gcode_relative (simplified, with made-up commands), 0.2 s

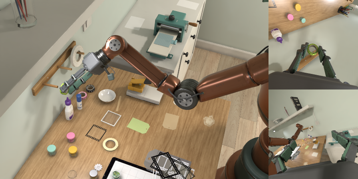R 466 -115 483, 34 94 -7, 93 -35 -13, 138. L 434 905 314, 0 78 -62, -37 58 73, 43. Camera -513 1108 1260, 63 -34 -70, -42 -91 6

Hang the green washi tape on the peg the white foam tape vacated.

T2 G91 G1 X-0.3 Y1.7 Z1.2 A-0.5 B-0.5 C0.7 S39.4
